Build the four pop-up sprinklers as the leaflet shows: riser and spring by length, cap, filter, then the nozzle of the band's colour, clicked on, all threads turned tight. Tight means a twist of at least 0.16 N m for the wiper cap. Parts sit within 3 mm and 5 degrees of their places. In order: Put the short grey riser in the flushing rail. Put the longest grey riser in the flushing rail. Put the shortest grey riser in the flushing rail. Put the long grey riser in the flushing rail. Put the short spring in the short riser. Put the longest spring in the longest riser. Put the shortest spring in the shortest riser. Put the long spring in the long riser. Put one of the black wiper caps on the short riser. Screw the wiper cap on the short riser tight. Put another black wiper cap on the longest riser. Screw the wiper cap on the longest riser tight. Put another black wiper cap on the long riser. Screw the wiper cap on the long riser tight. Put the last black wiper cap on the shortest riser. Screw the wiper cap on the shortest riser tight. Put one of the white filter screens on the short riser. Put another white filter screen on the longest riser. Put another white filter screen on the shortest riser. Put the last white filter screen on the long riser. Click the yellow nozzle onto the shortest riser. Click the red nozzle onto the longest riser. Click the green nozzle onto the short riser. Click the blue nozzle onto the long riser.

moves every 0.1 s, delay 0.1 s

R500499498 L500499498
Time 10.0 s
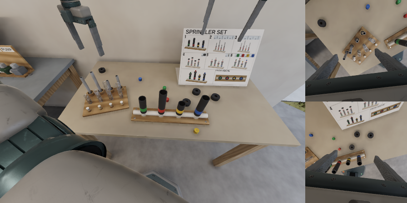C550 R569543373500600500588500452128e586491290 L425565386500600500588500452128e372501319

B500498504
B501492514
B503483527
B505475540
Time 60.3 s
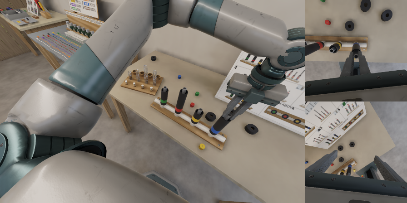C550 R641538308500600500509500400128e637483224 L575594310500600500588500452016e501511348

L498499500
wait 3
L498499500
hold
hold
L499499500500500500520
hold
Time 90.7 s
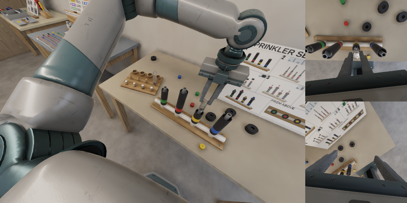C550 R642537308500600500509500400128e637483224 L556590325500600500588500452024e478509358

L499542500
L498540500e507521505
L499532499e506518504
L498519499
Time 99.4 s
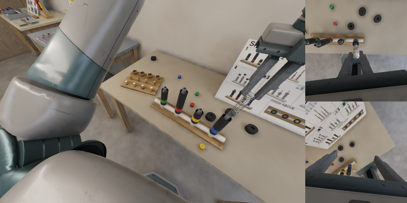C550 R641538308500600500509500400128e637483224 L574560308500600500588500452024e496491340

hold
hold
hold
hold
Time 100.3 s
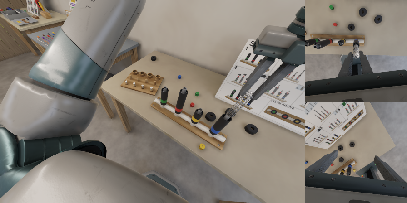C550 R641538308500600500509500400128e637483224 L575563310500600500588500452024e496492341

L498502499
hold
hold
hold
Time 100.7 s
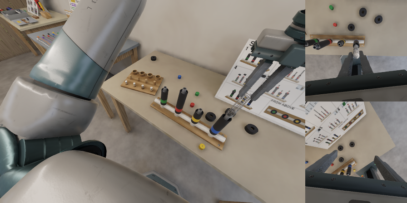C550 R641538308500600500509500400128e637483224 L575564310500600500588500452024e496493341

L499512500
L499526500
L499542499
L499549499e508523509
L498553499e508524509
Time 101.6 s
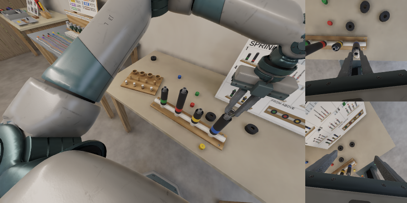C550 R641537308500600500509500400128e637483224 L575589310500600500588500452024e500505346

hold
hold
hold
L499499500500500500516
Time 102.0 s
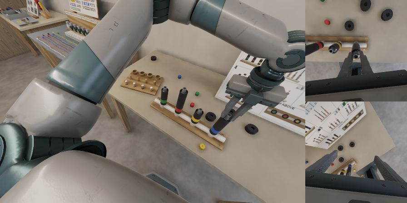C550 R641538308500600500509500400128e637483224 L575595310500600500588500452024e501508347

hold
hold
hold
L498497500
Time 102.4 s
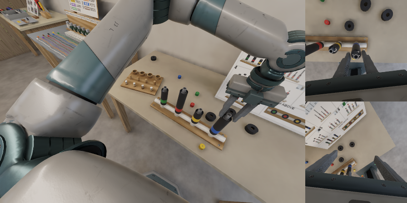C550 R641538308500600500509500400128e637483224 L575595310500600500588500452040e501508347

L498487500
L499477501
L501477506500501499500
L503486513500503499538
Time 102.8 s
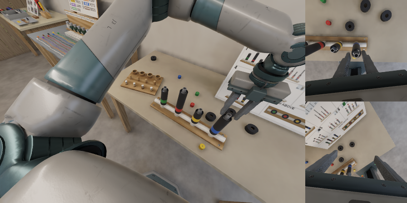C550 R641538308500600500509500400128e637483224 L575590310500600500588500452040e500506346

L507504526500507500500
L511520537500511500500e502522509
L512535544500514500500
L512544544501515500500
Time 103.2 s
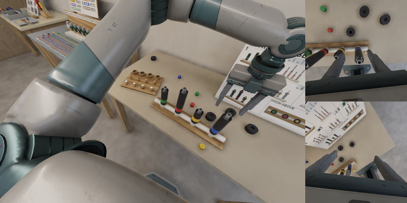C550 R641538309500600500509500400128e637483224 L579594321500600499582500442078e500511349

L510551539501515500500
L509556532501515499500
L506560524501515499500e508543507
L504561518501514499500e508542505
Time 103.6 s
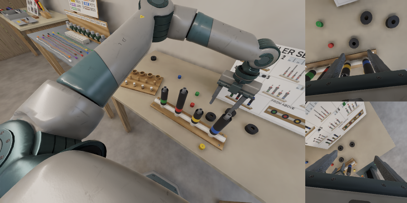C550 R641538308500600500509500400128e637483224 L582610332500600499571500430078e501522352

L502553510501512499500e508534502
L501541505501509499500e507529501
L500524501
hold
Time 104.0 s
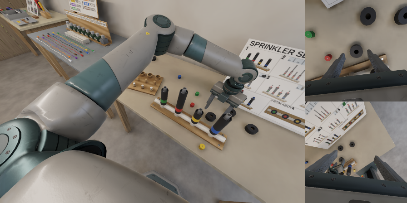C550 R641538308500600500509500400128e637483224 L583629336500600500561500421078e504536353

hold
L498499499500500500500
hold
L499500500
L499508500
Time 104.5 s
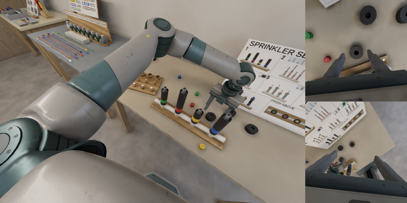C550 R641538308500600500509500400128e637483224 L583630336500600500561500420078e504537353

L499517499
L499522499
L499521499
L499514500
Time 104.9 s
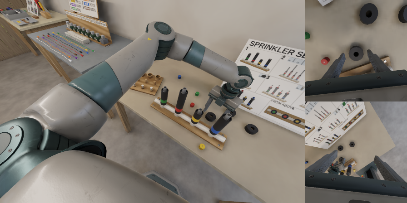C550 R641538308500600500509500400128e637483224 L584634336500600500561500420078e505540353

hold
hold
hold
L498499499500500500466
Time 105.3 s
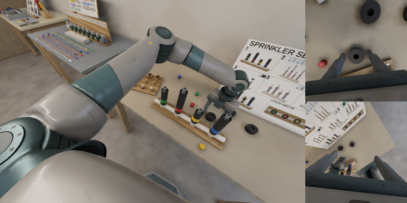C550 R641538308500600500509500400128e637483224 L584638336500600500561500420078e505542353

hold
hold
L499499500
L499497500
L499486500500499499500
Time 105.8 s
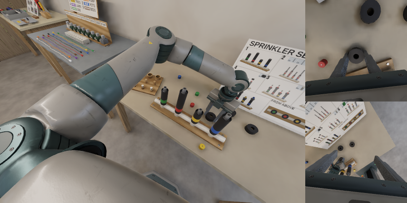C550 R641538308500600500509500400128e637483224 L584638336500600500561500420050e505542353

L497473502500497499500e496482501
L489462510500491500500
L480457520500485500500
L469457530500480500500
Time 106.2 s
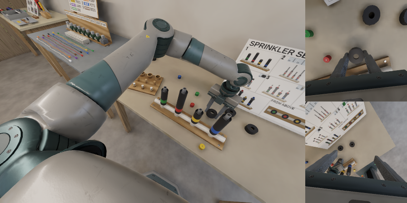C550 R641538308500600500509500400128e637483224 L582629338500600500565500424050e503537354

L461459536500478500500
L455462537499477501500e454475515
L451464536499477501500
L448466533500477501500
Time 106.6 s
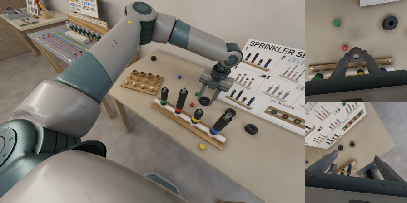C550 R641538308500600500509500400128e637483224 L569616350500600500583500444050e489528359

L445468529500477500500
L442469525500477500500e443479508
L439470522500476500500e442480505
L437472517500476501500e441481502
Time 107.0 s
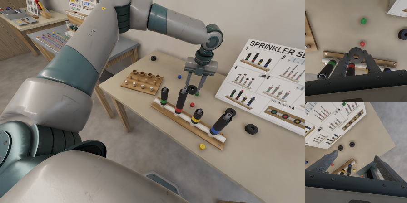C550 R641538308500600500509500400128e637483223 L551605360501600500595499468050e470520363

L436474512499477501500e440484499
L435476507499477501500e439485496
L436479503499478501500e440488494
L445485500500481501500e449491493
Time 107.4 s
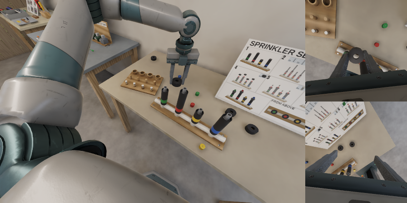C550 R642537308500600500509500400128e637483223 L529596365501600500600499496050e448513363

L457491498500486501500
L475496498500491501500
hold
hold
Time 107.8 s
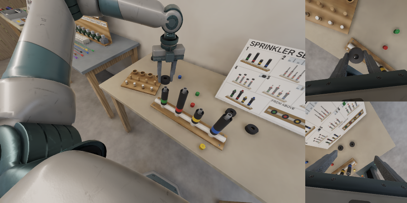C550 R642537308500600500509500400128e637483224 L516593365500600500599500513050e432510361

L499499499
hold
hold
hold
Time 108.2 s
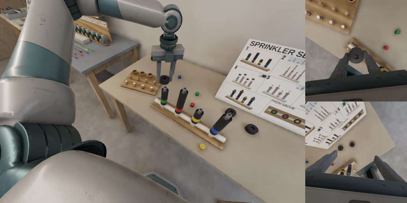C550 R642537308500600500509500400128e637483224 L516593365500600500599500513050e432510361

L500500490
L502501482
L502504476
L502506478
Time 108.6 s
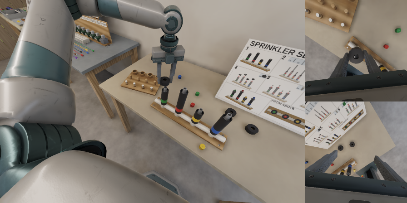C550 R642537308500600500509500400128e637483224 L516594361500600500599500513050e432510361

L501510484
L500511491
L499510496
L499507499
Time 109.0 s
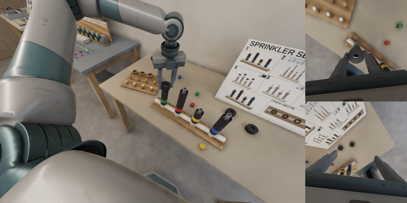C550 R642537308500600500509500400128e637483224 L517597356500600500599500513050e434511361

L499504499
L500503499
L500503499
L500503500
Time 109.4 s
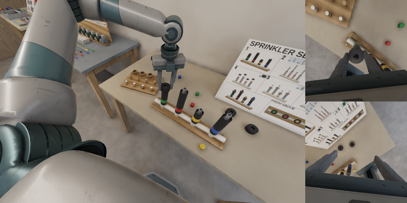C550 R642537308500600500509500400128e637483224 L517599356500600500599500513050e434512362

L499504500
L499505499
L499505499
hold
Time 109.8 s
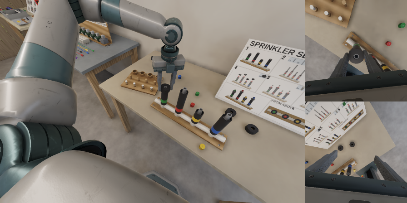C550 R642537308500600500509500400128e637483224 L517601356500600500599500513050e434513362

hold
hold
L499501499
L499503499500504500500
L499503499500522500500e501505502
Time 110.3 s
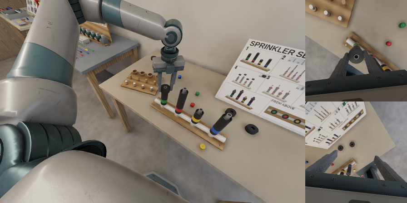C550 R642537308500600500509500400128e637483224 L517602356500600500599500513050e434513362

L499501499500542500500
L499500499500557500500
L499500499500563500500e499512504
L499500499500565500500
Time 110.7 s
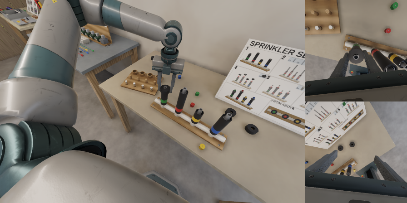C550 R642538308500600500509500400128e637483224 L517602356500600500594500465050e434515363

L499500499500566500500e499509503
L499500499500566500500
L499500499500565500500
L499500499500565500500e498511503
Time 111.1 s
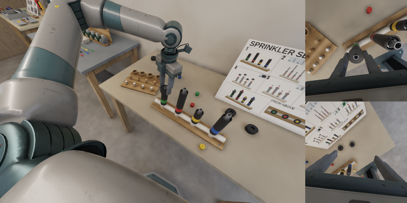C550 R642538308500600500509500400128e637483224 L517603356500600500542500409050e434519364

L499500499500565500500
L498500499500565500500e500508502
L498500499500565500500
L498500499500565500500
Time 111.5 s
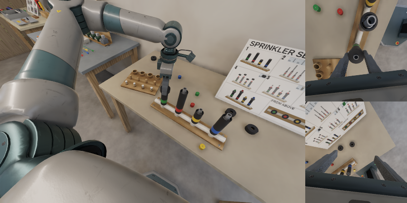C550 R642538308500600500509500400128e637483224 L517603356500600500467501406050e433522365

L498500499500565500500e501509502
L499500499500565500500
L499500499500566501500
L499500500500566501500e502508502
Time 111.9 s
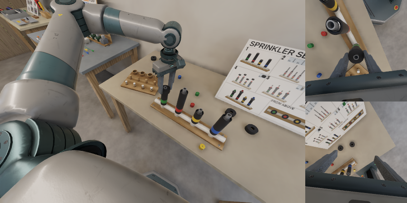C550 R642538308500600500509500400128e637483224 L517603356501600500410501456050e432525365

L499500500500565500500
L499500500500565500500
L498500500500562500500e502506501
L498500500500544500500
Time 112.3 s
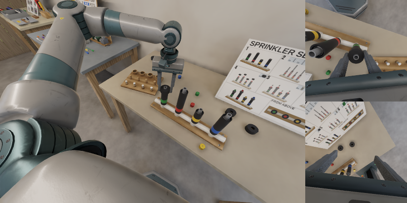C550 R642537308500600500509500400128e637483224 L517603356500600500405500532050e432528366

hold
hold
hold
hold
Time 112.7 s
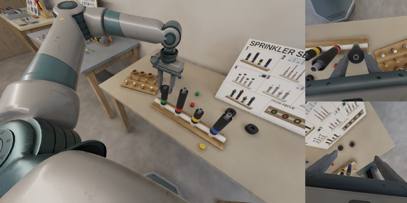C550 R642537308500600500509500400128e637483224 L517602356500600500418501558050e432528366

L499499499500500500500
hold
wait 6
L499499499500500500516
hold
